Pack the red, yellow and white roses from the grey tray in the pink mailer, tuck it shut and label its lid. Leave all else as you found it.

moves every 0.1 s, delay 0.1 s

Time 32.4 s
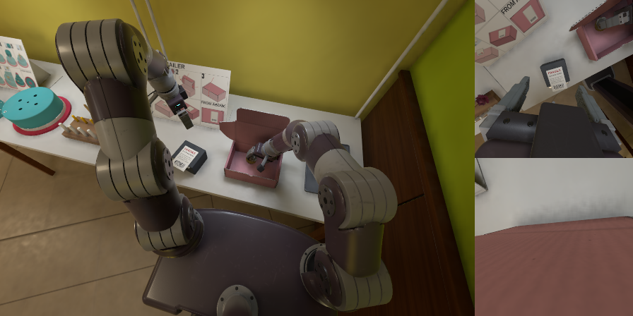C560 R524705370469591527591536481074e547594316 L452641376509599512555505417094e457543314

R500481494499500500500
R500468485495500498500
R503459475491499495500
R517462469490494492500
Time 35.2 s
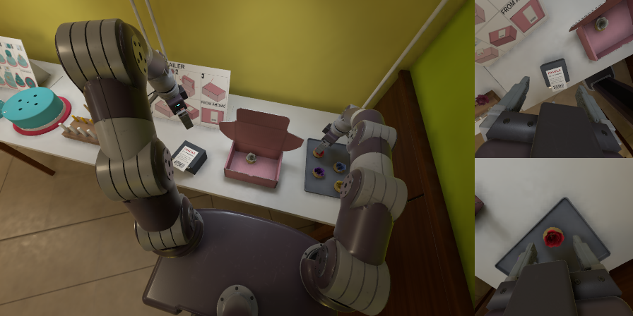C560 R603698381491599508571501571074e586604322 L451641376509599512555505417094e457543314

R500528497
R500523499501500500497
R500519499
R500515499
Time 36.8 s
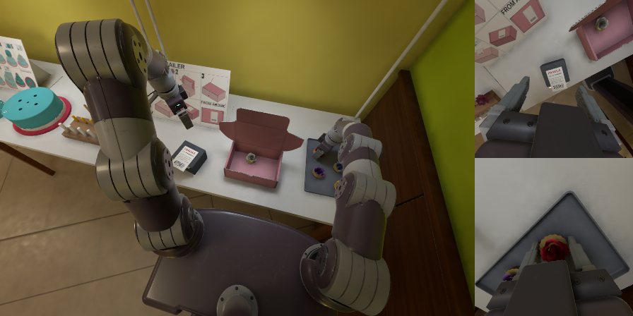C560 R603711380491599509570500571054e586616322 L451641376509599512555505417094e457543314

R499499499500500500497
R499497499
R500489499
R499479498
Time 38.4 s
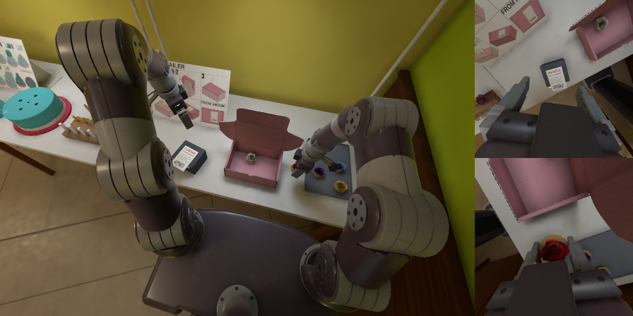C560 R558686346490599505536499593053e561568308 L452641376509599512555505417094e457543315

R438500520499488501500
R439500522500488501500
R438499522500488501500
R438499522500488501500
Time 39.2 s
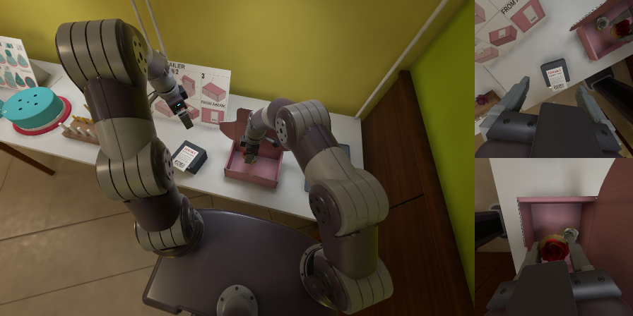C560 R512686362488599500507500600053e535579315 L452641376509599512555505417094e458543314

R486499504
R496499501
hold
hold
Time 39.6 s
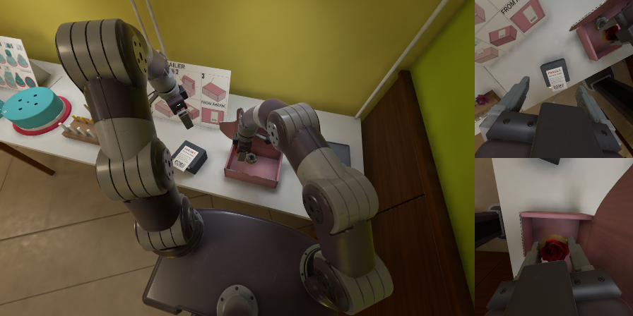C560 R506686364488599500503500600053e531582315 L452641376509599512555505417094e457543314

R500505499
R500513499
R500526499
R500536498
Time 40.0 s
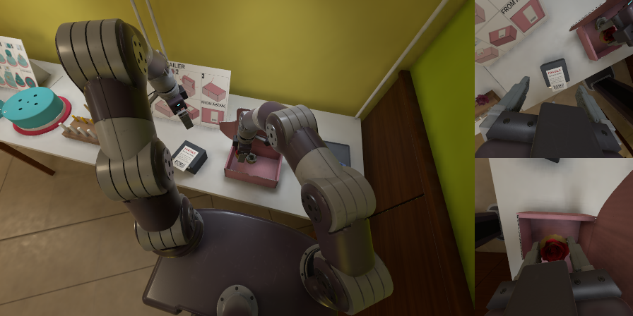C560 R506690364488599501503500600053e531584316 L452641376509599512555505417094e457543314

R500540498
R500536498
R500527498
R500518498
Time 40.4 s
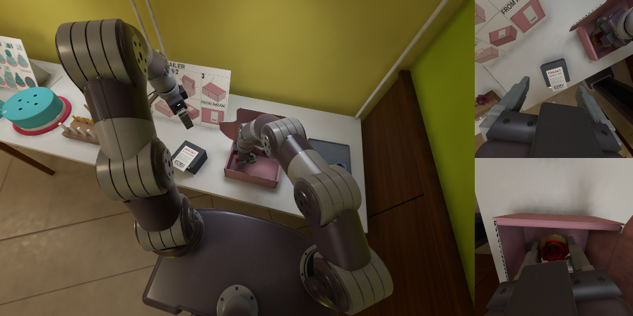C560 R506707363488599500503500600053e530599319 L452641376509599512555505417094e457543314

R500512499
R501510499500500500521
R501505499
hold
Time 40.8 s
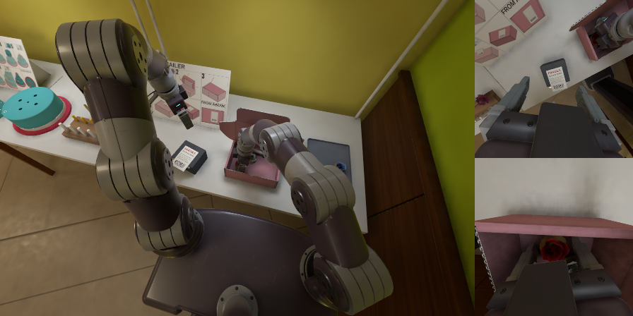C560 R506712363488599500503501600074e529602320 L452641376509599512555505417094e457543314

hold
hold
hold
R501490499
R501478499
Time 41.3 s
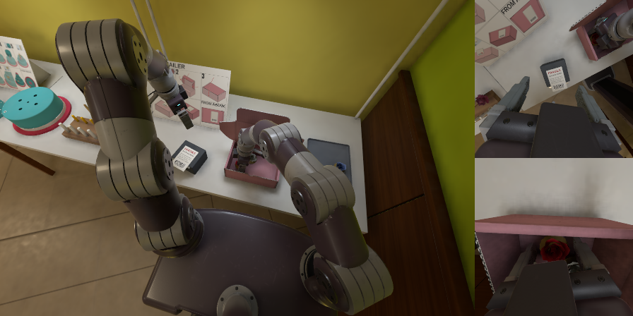C560 R506711363488599500503500600074e529603320 L452641376509599512555505417094e457543314

R500460500
R502447499500501500500
R510445495500505500500
R522453490499510500497
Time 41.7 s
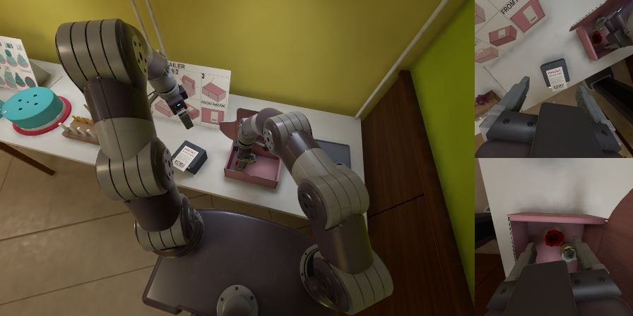C560 R506694363488599501504499600074e530590317 L452641376509599512555505417094e457543314

R539475484498517499500
R553494480497524499500
R559505477497528498497
R558506477497528498500
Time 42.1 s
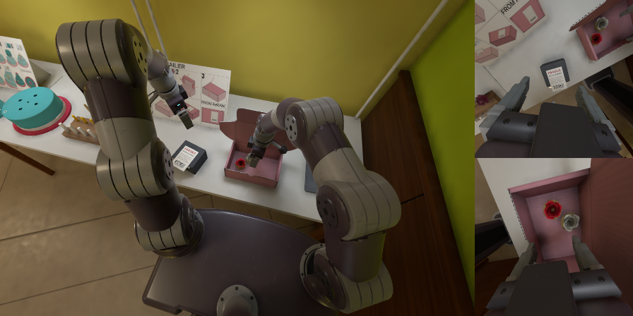C560 R527686356489599503537501593068e542574312 L452641376509599512555505417094e457543314

R558506476497528498500
R559506476498528498500
R559506476498529498500e533493499 Le500501501
R560506476498529498500
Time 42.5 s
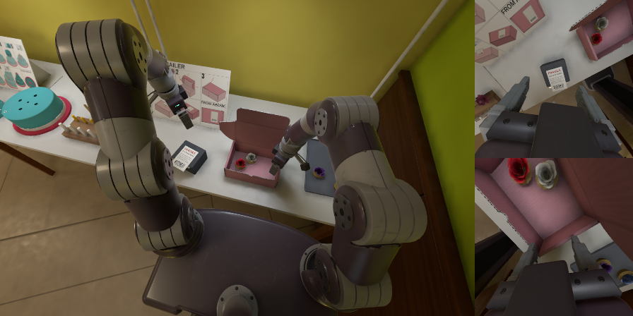C560 R551688347492600504571503571068e556570311 L452641376509599512555505417094e457543314

R561506478497528498500
R562506480497528498500
R562505484498528498500
R563504487498528497500
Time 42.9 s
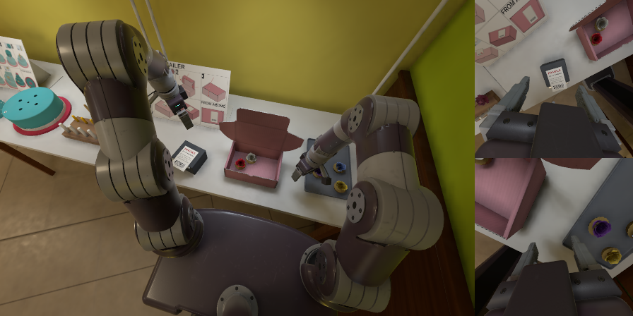C560 R576691339495600503593504536068e572571309 L452641376509599512555505417094e457543314

R564503490498529497500
R563502492498529498500
R562502493498528498500
R559502493497526497500
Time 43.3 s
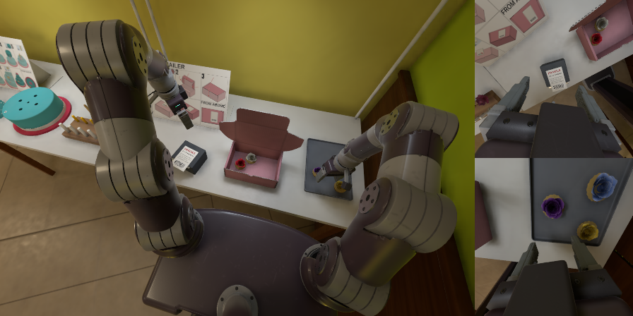C560 R599692336497600502600503501068e584573307 L451641376509599512555505417094e457543314

R546502495498520498500
R531501496499513498500
R515500497499507498500
R505499499
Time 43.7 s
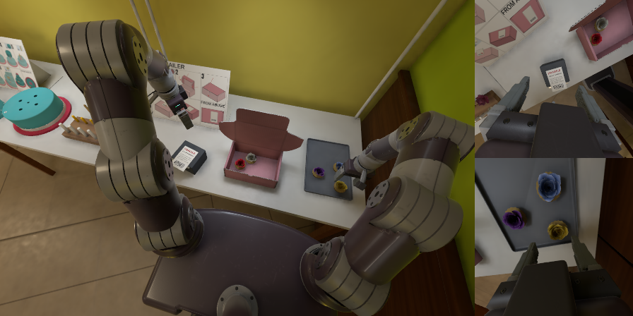C560 R617693335499600500597500475068e595577304 L451641376509599512555505417094e457543314

hold
hold
hold
hold
R501506499501500500506
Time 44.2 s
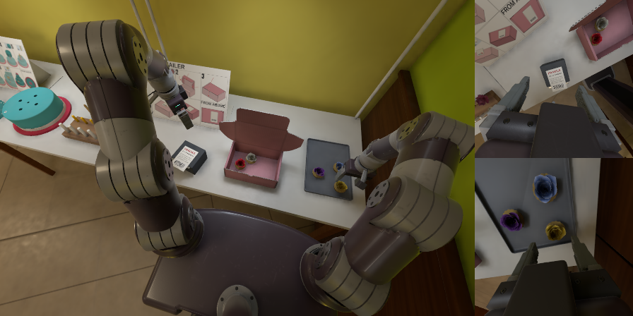C560 R617693335500600500597500475068e595577304 L451641376509599512555505417094e457543314

R502515500
R503523500
R504527500
R503527500
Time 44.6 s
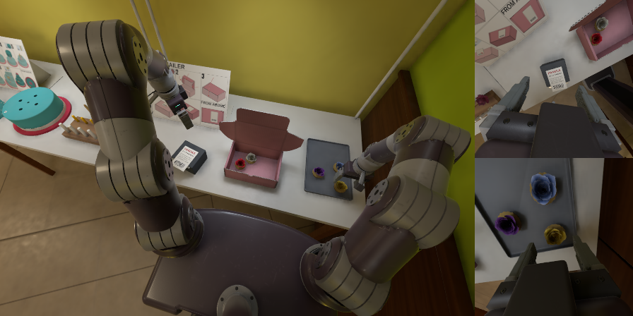C560 R618700335500600500597500475074e597585306 L451641376509599512555505417094e457543314

R501523500500500500497
R499518499
R499514499500500500497
R499508499
